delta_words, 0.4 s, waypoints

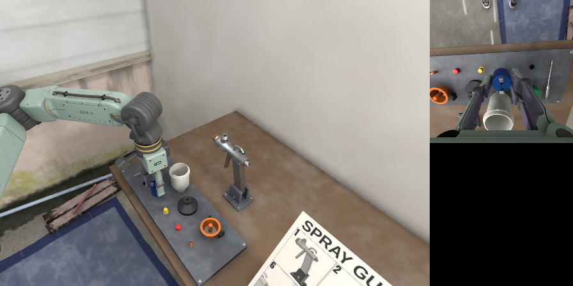R -138 563 441, 2 100 -3, -58 4 81, 36. Base. Camera 1466, 3 67 74, 100 -5 0

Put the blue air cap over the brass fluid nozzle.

R right 11 up 91 away 10 tipnear 14 cw 22 tipright 18 close 6 B500500500
